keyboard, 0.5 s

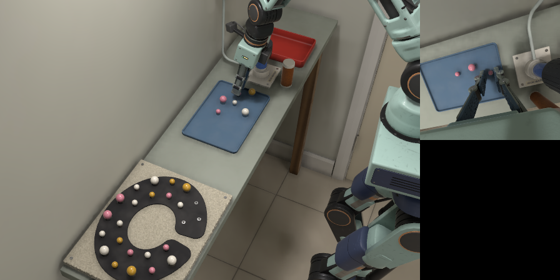R 86 1062 1187, -19 98 9, 45 0 89, 22. Base. Camera 1108, 0 74 67, 100 0 0

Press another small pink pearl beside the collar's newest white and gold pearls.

> f12
